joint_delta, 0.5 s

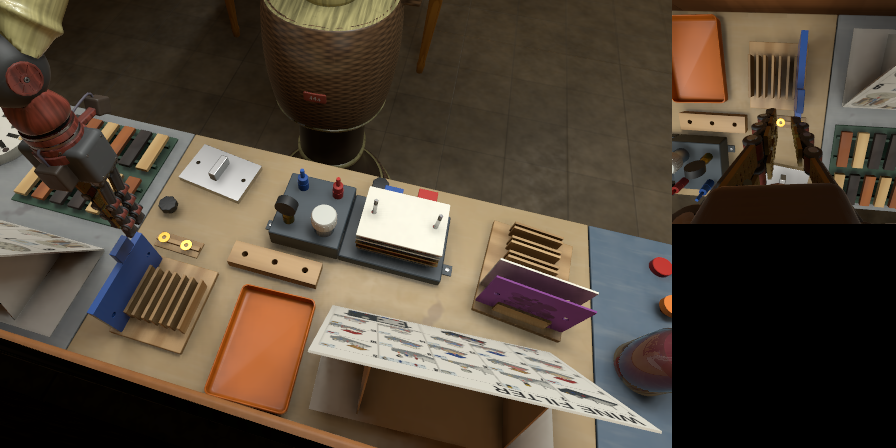R joints 16 42 5 78 5 52 -21, 732 -177 215, 6 5 -100, 4 -100 -5, 19. Torso joints 279. Base. Camera 983 227 785, -49 -10 -87, -23 97 2

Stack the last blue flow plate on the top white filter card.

R505566484419460550571500 B500500500
